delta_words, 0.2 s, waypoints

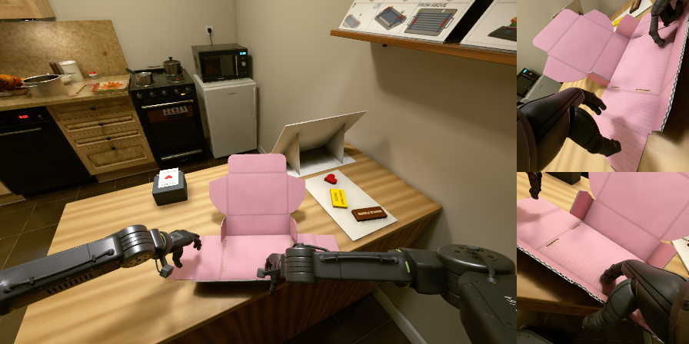R 35 619 271, -23 94 -24, -5 24 97, 66, tips 13 0 105, 20 79 105, 5 79 105, -8 34 55, -18 33 50. L -208 584 326, 0 100 0, -52 0 -85, 55, tips 13 -6 105, 20 -73 105, 6 -73 105, -8 -34 56, -18 -32 50. Base. Head -4 39. Camera 1485, 0 63 78, 100 0 0

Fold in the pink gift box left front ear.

R down 6 near 1 tipnear 1 open 7i500500500m498515499r500500500l500499499 L left 20 down 6 near 60 tipnear 3 cw 6 tipleft 1 open 1t500500500m500499500r500500499l500500499 B500500500
